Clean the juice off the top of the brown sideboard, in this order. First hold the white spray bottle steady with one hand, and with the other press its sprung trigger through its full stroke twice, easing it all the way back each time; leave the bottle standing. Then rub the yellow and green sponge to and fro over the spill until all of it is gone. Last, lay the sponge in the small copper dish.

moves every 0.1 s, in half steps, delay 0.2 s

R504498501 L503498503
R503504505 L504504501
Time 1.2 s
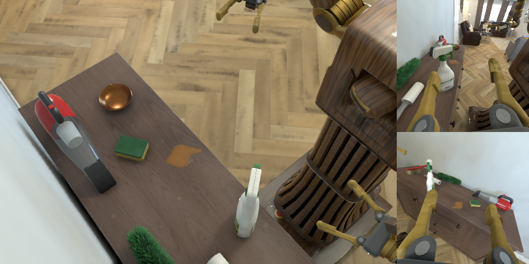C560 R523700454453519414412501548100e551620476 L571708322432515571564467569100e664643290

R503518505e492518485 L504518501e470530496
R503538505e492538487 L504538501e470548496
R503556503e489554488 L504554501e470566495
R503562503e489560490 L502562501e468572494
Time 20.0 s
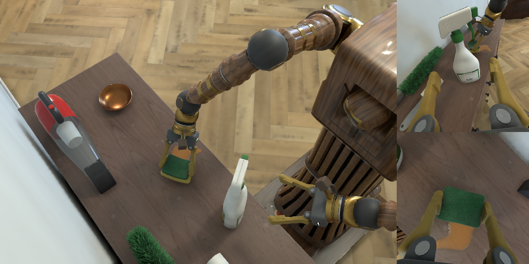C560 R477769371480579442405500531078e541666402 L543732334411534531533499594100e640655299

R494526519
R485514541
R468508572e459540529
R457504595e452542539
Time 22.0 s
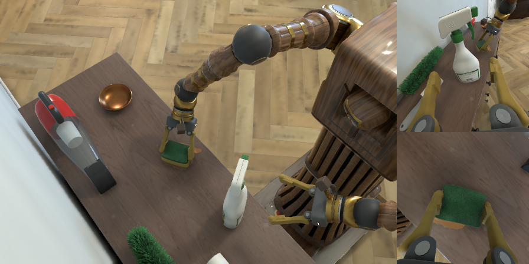C560 R475775390481579441405500531078e533670410 L543732334411534531533499594100e640655299

R554500469
R577500445e536500448
R580502440e539502443
R570502451
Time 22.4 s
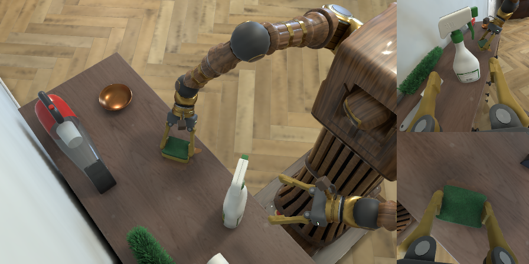C560 R478775390481579441405500531078e532669412 L543732334411534531533499594100e640655299

R541502484
R510502522
R480502561
R463502589e452532543
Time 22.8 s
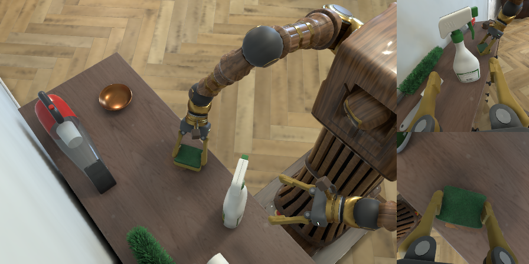C560 R487775384481579442405500531078e538666405 L543732334411534531533499594100e639655299

R457502595e452534545
R467502582e459536535
R492500544
R522500505
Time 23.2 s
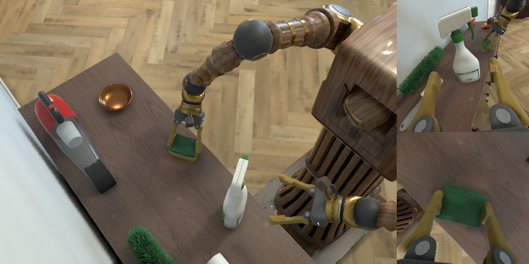C560 R481775395481579441405500531078e533667411 L543732334411534531533499594100e640655299

R555500465
R580500442e538498447
R586500435e542498442
R574502448e536504448 Le495526484
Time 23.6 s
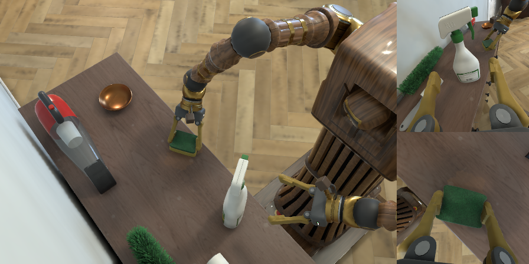C560 R484775396481579441405500531078e532667413 L543732334411534531533499594100e639655299

R540502479
R510502514
R481502551
R465502577
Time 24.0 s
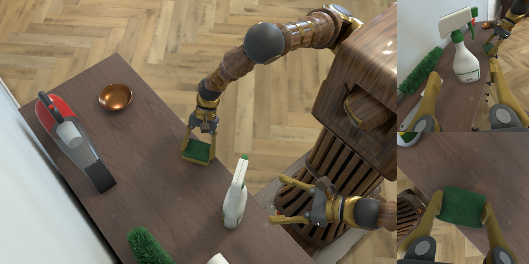C560 R493775389481579442405499531078e539664406 L543732334411534531533499594100e640655298

R458502583e455530542
R464496572
R476474547
R484448531502502501500
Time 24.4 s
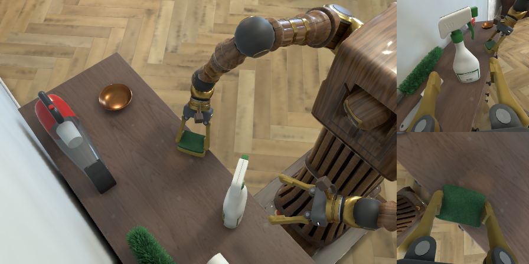C560 R488775398481579441405500531078e534665412 L543732334411534531533499594100e640656298

R475428526502510501500
R458424533500520500500e513472504
R435440544500532500500
R420460554500540500500
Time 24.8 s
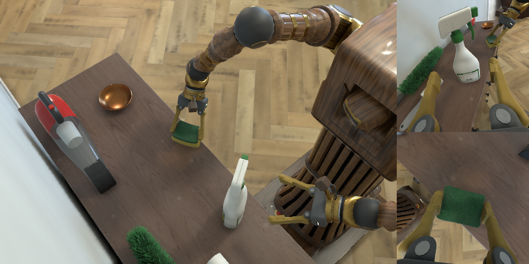C560 R484768404480579442406500533078e534661416 L543732334411534531533499594100e640656298

R409476559500544500500
R409482561500546500500e473530512
R406486562500546500500e472536510
R408486563499546502500e472540508
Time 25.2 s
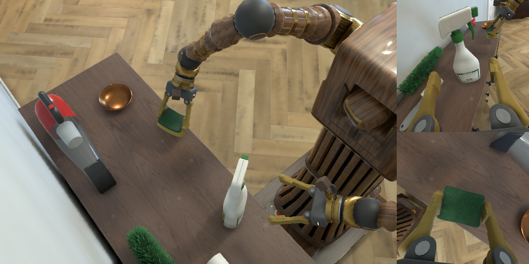C560 R473762410470579447413500549078e534658419 L543732334411534531533499594100e640656298

R408486563499546502500e472542508 L503498505
R411488561501546503500
R416488557502542501500
R427488550502536501500
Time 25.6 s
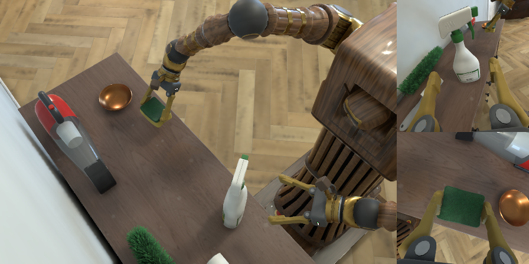C560 R456759421457579457430501571078e531661422 L543732334411534531533499594100e640656298

R451492535499526502500
hold
hold
hold
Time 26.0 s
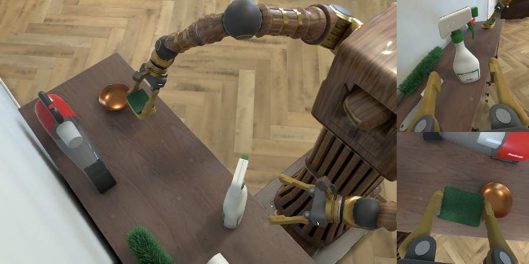C560 R445758428450579466444501583078e528664425 L543732334411534531533499594100e640656298

R503498503
hold
R501498504
R481498519
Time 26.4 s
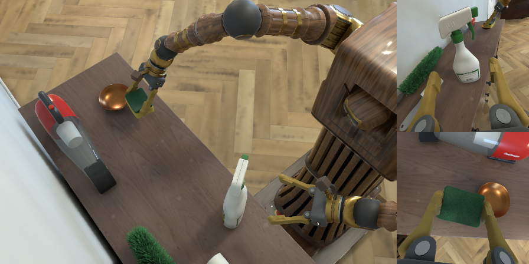C560 R444758428449579467446500584078e527664425 L543732334411534531533499594100e640656298

R455498534502500501500e468558513
R430500553e455580529
R415500563e447598542
R408502569
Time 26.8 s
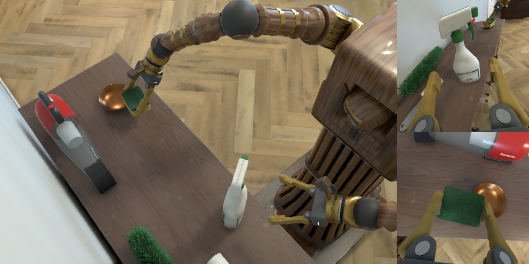C560 R440758431449579467446500584078e526665427 L543732334411534531533499594100e640656298

R411508568
R435526552
R459544535
R483550520
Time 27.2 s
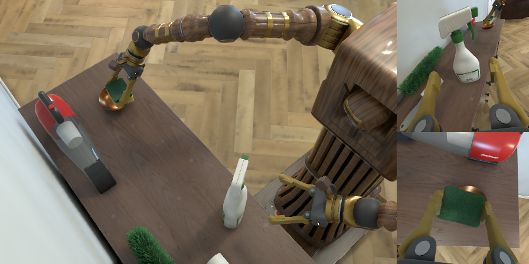C560 R425759441449579467446500584078e519677435 L543732334411534531533499594100e640656298

R497546510
R503530505
hold
hold
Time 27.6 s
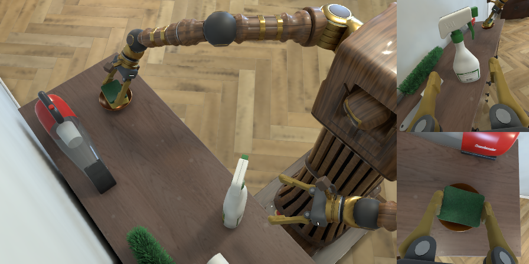C560 R420767444449579467446500584078e515687442 L543732334411534531533499594100e640656298

hold
hold
R508496502500502500522
hold
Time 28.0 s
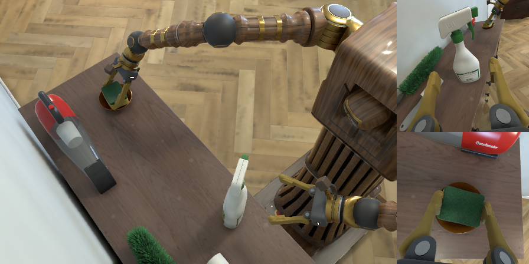C560 R420768444448579467446500584078e515689442 L543732334411534531533499594100e640656298

R508494502
R508490502500500500500
R509472505
R513450506
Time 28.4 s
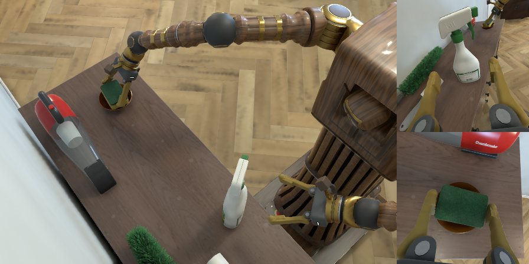C560 R420768444448579468446500584100e515689442 L543732334411534531533499594100e640656298

R520426511e506478483
R527410515
R537398522
R546392527
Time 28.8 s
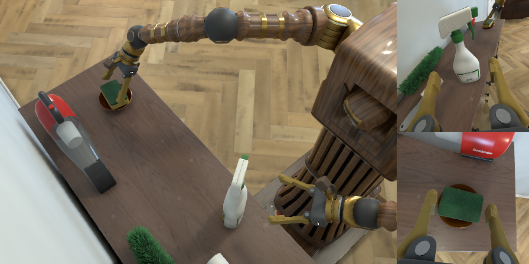C560 R421760445448579467446500584100e516684441 L543732334411534531533499594100e640656298

R548396532
R547408530
R534436524
hold
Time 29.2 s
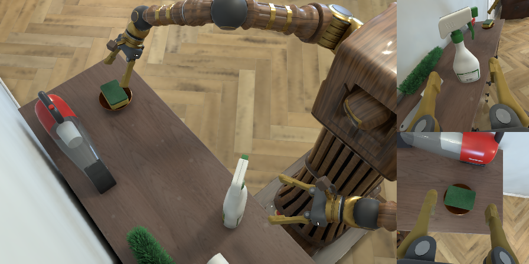C560 R427744448448579467446500584100e520670439 L543732334411534531533499594100e640656298

hold
hold
hold
hold
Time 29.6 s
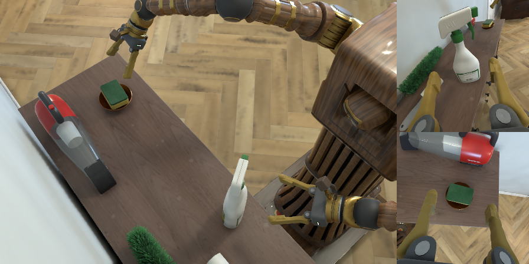C560 R430739450449579467446500584100e523663440 L543732334411534531533499594100e640656298

hold
hold
hold
hold
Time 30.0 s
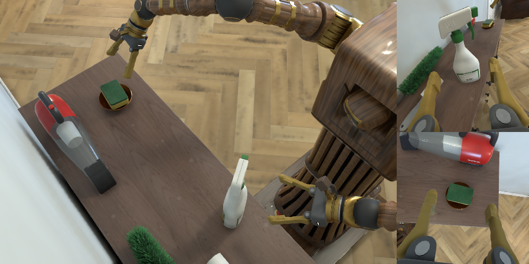C560 R430739450449579467446500584100e524663440 L543732334411534531533499594100e640656298

hold
hold
hold
hold
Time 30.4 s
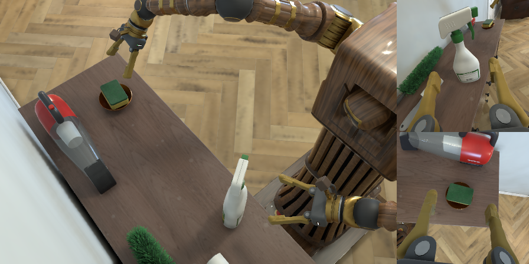C560 R430739451449579467446500584100e524663440 L543732334411534531533499594100e640656298

hold
hold
hold
hold
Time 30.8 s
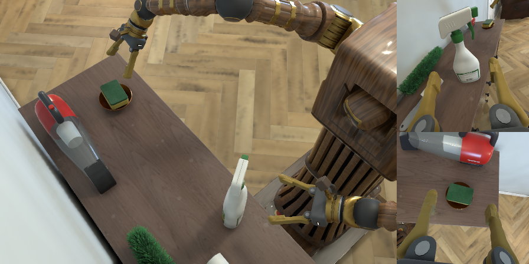C560 R430739451449579467446500584100e524663440 L543732334411534531533499594100e640656298

hold
hold
hold
hold
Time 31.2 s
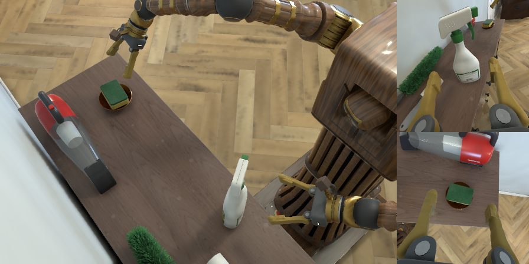C560 R430739451449579467446500584100e524663440 L543732334411534531533499594100e640656298

done
